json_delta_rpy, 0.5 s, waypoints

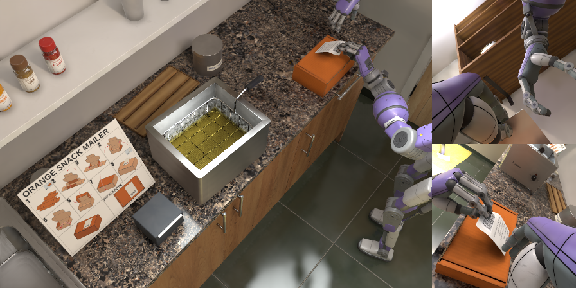R 551 -220 1084, -5 -13 -99, 38 91 -14, 73, tips 15 3 124, 21 91 126, 4 90 125, -13 92 121. L 517 -109 1060, 97 -21 -15, -15 3 -99, 0, tips 15 -43 123, 19 -53 125, 4 -53 125, -12 -49 121. Base. Camera 350 1197 2234, 27 -48 -83, -88 -48 -1

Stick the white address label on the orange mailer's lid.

{"right": {"position": {"x": 10.2, "y": 40.6, "z": -26.3}, "thumb": {"thumb_x": 0.0, "thumb_y": 0.8, "thumb_z": -0.4}, "index": {"index_x": 0.0, "index_y": -0.1, "index_z": 0.3}, "middle": {"middle_x": 0.0, "middle_y": 0.6, "middle_z": 0.1}, "ring": {"ring_x": 0.0, "ring_y": 0.5, "ring_z": 0.0}}, "left": {"position": {"x": -1.5, "y": -0.8, "z": -31.6}, "rotation": {"roll": -0.5, "pitch": -1.9, "yaw": 0.1}, "thumb": {"thumb_x": 1.6, "thumb_y": -14.2, "thumb_z": -5.9}, "index": {"index_x": 0.6, "index_y": 13.7, "index_z": -5.9}, "middle": {"middle_x": 0.4, "middle_y": 5.2, "middle_z": -2.5}, "ring": {"ring_x": 0.0, "ring_y": 0.2, "ring_z": -0.1}}, "base": {"forward": 0.0, "left": -0.1, "turn_left": 0.0}}
